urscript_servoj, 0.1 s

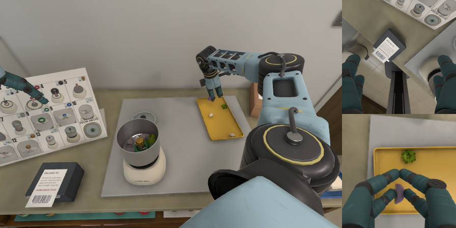R joints 80 77 -98 62 -102 81 27, 384 -665 80, -21 -27 -94, -78 62 0, 0, tips 18 -6 131, 19 7 131, -19 14 131, -19 -12 131. L joints 111 -13 -106 22 -63 101 -55, 577 0 332, 0 0 -100, 0 -100 0, 112, tips 19 66 131, 19 -66 131, -19 -66 131, -19 66 131. Torso joints 768. Base. Head -46 46. Camera 110 -62 609, 47 -50 -72, -72 -69 0
servoj([1.3889, 1.3522, -1.7131, 1.0906, -1.7791, 1.4138, 0.4736]) # right
rq_move(255) # right
set_thumb([0.018, -0.006, 0.131]) # right
set_index([0.019, 0.007, 0.131]) # right
set_middle([-0.019, 0.014, 0.131]) # right
set_ring([-0.019, -0.012, 0.131]) # right
servoj([1.9373, -0.2194, -1.8561, 0.3926, -1.0996, 1.7660, -0.9640]) # left
rq_move(0) # left
set_thumb([0.019, 0.066, 0.131]) # left
set_index([0.019, -0.066, 0.131]) # left
set_middle([-0.019, -0.066, 0.131]) # left
set_ring([-0.019, 0.066, 0.131]) # left
set_torso([0.768])
set_base([0.000, 0.000, 0.0000])
set_head([-0.8098, 0.8072])

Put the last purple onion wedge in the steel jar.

servoj([1.4135, 1.3873, -1.7019, 1.1693, -1.7972, 1.4472, 0.4785]) # right
set_thumb([0.018, -0.003, 0.129]) # right
set_index([0.019, 0.003, 0.129]) # right
set_middle([-0.019, 0.009, 0.129]) # right
set_ring([-0.019, -0.005, 0.129]) # right
servoj([1.9387, -0.2158, -1.8556, 0.3990, -1.0991, 1.7646, -0.9614]) # left
set_base([0.000, 0.000, -0.0004])
